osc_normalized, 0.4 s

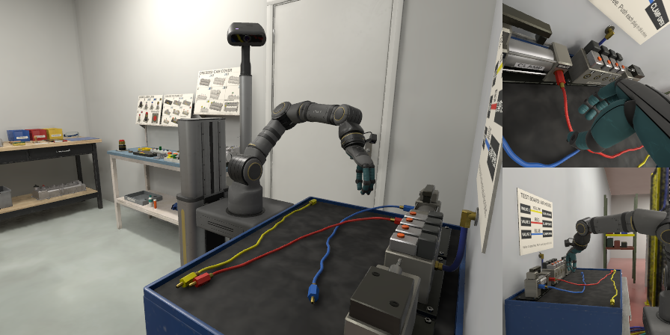R 493 -39 112, 2 0 -100, 63 -78 1, 29, tips 12 18 104, 18 59 105, 3 60 105. Base. Camera 699 -818 324, -59 78 -20, 80 60 0

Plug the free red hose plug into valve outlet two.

[-0.372, -0.375, -0.006, -0.141, 0.119, 0.720, 0.27, 0.000, 0.000, 0.000, 0.000, 0.000, 0.000, 0.000, 0.000, 0.000, 0.000, 0.000, 0.000]
